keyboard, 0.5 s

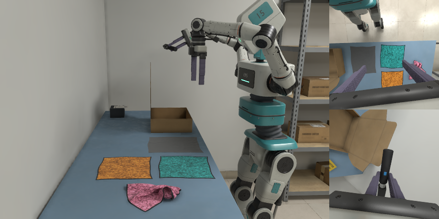R 46 62 2143, -87 47 -11, -43 -86 -26, 29. L 160 197 1408, 0 100 0, 16 0 -99, 128. Base. Camera 611, 0 24 97, 100 0 0

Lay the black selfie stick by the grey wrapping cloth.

R> s1 x7 L> d1 s1 B 0 0 -7.8
